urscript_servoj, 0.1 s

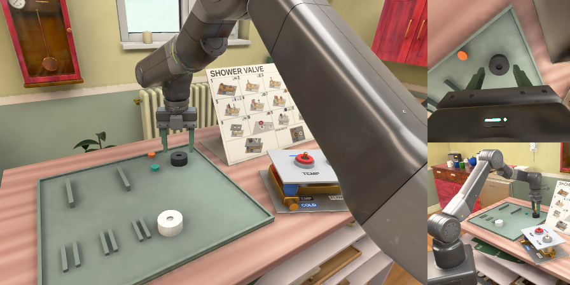R joints -38 63 48 0 68 32, 637 364 58, 0 0 -100, 9 -100 0, 64. Torso joints 491. Base. Camera -36 252 418, 89 1 -45, 3 -100 3
servoj([-0.6580, 1.1029, 0.8452, 0.0002, 1.1934, 0.5649])
rq_move(107)
set_torso([0.491])
set_base([0.000, 0.000, 0.0000])

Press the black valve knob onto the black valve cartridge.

servoj([-0.6567, 1.1115, 0.8453, 0.0005, 1.1846, 0.5634])
set_base([0.000, 0.000, 0.0001])
